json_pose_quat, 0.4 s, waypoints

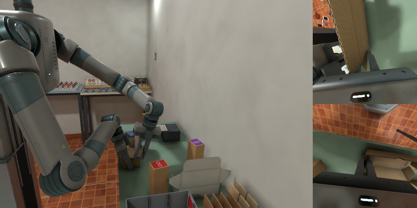R 445 -60 18, 32 2 -95, -3 100 0, 7. L 490 -61 67, -28 0 -96, 96 4 -28, 24. Base. Camera 381 -886 619, 21 93 -31, 98 -21 3
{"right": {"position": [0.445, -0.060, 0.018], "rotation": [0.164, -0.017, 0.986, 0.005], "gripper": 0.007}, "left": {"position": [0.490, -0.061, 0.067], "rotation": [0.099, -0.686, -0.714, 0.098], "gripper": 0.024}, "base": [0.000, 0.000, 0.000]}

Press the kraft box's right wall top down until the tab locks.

{"right": {"position": [0.445, -0.060, 0.017], "rotation": [0.155, -0.021, 0.988, 0.006], "gripper": 0.004}, "left": {"position": [0.489, -0.056, 0.078], "rotation": [0.089, -0.686, -0.717, 0.094], "gripper": 0.028}, "base": [0.000, -0.001, 0.000]}
